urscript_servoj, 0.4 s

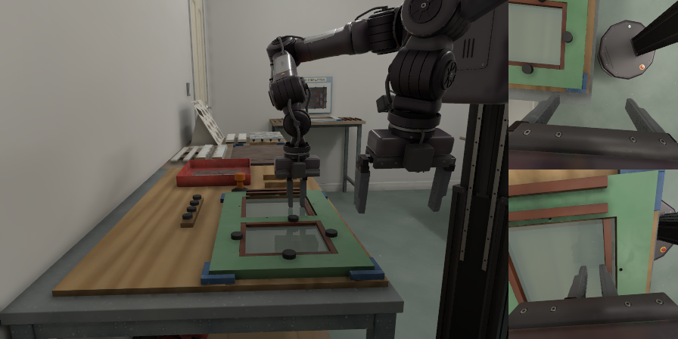R joints 79 58 -109 117 -67 -18 82, 356 -230 38, 0 0 -100, -90 43 0, 20. L joints 112 39 -126 118 -54 12 51, 390 115 143, -9 -18 -98, -90 43 0, 110. Torso joints 831. Camera 833 484 330, -43 -87 -23, -89 45 -2
servoj([1.3778, 1.0137, -1.8996, 2.0505, -1.1721, -0.3140, 1.4363]) # right
rq_move(209) # right
servoj([1.9516, 0.6758, -2.2030, 2.0669, -0.9404, 0.2071, 0.8904]) # left
rq_move(0) # left
set_torso([0.831])

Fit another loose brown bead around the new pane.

servoj([1.3705, 1.0148, -1.9002, 2.0702, -1.1734, -0.3274, 1.4531]) # right
